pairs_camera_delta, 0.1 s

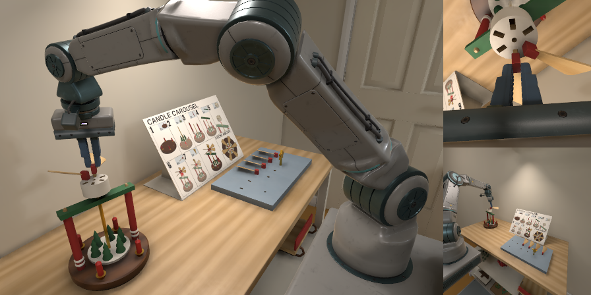R -290 30 630, -8 84 54, -95 9 -29, 9. Base. Camera 544, -1 -92 -40

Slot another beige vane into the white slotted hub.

position x=+1 y=+9 z=+3 rotation rx=+0.0 ry=+0.1 rz=-0.2 grip=-9 | base forward=+0 left=+0 turn_left=+0.0
